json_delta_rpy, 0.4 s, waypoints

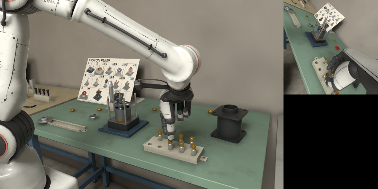R 432 -305 90, 1 -1 -100, 88 48 0, 26, tips 21 43 176, 33 90 178, 9 90 178, -14 57 93, -31 55 85. Base. Camera -209 -585 432, 82 49 -28, 50 -86 -5

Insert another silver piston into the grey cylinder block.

{"arm": {"position": {"x": -0.2, "y": 0.5, "z": -23.5}, "rotation": {"roll": 0.1, "pitch": 0.1, "yaw": -0.5}, "grip": 0.20, "thumb": {"thumb_x": -0.2, "thumb_y": 0.4, "thumb_z": 0.0}, "index": {"index_x": 0.3, "index_y": 0.8, "index_z": -0.6}, "middle": {"middle_x": 0.2, "middle_y": 0.7, "middle_z": -0.4}, "ring": {"ring_x": 0.0, "ring_y": 0.0, "ring_z": -0.7}, "little": {"little_x": 0.3, "little_y": 0.0, "little_z": 0.0}}, "base": {"forward": 0.1, "left": -0.1, "turn_left": 0.0}}
